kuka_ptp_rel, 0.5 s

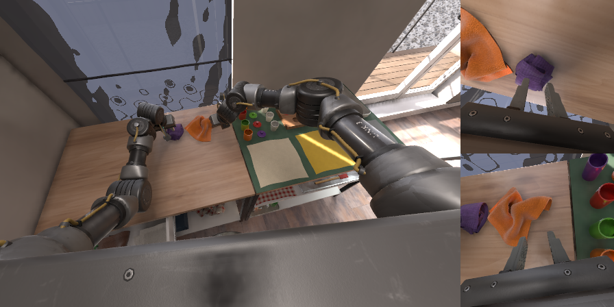R joints 77 6 -102 65 -45 -26 124, 687 -8 834, 51 20 -84, 32 -95 -3, 37. L joints 35 3 -3 70 -18 -80 -150, 699 247 801, 41 1 -91, -17 98 -7, 30. Torso joints 754. Base. Head -6 57. Camera 120 -7 1436, 54 -5 -84, -10 -99 0

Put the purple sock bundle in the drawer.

R: PTP_REL {A1 -0.04, A2 0.01, A3 -0.02, A4 -0.10, A5 0.08, A6 0.07, A7 -0.08}
L: PTP_REL {A1 1.79, A2 0.26, A3 -1.42, A4 -3.28, A5 -0.78, A6 1.57, A7 -0.07}
